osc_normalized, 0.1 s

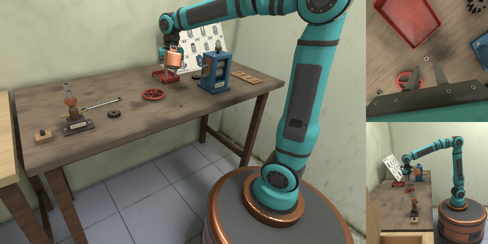R 513 393 874, 0 0 -100, -3 -100 0, 33. Base. Camera -460 532 1257, 81 -18 -55, -18 -98 4

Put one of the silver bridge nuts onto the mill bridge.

[0.000, -0.002, -0.031, 0.001, -0.002, 0.006, 0.41, 0.000, 0.000, 0.000]
